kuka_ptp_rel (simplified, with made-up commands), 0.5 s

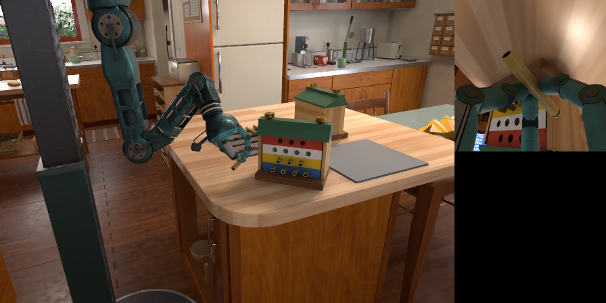R joints 23 -3 143 -35 -112 -92, 367 -165 1006, 54 -9 -84, 47 86 21, 10, tips 0 -11 149, 17 10 151, -8 4 149. Torso joints 745. Base. Camera -23 -971 1377, 36 86 -37, 92 -40 -3

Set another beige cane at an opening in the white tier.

PTP_REL {A1 0.73, A2 13.82, A3 -13.61, A4 -4.55, A5 3.11, A6 -16.84}
GRIP(0.3)
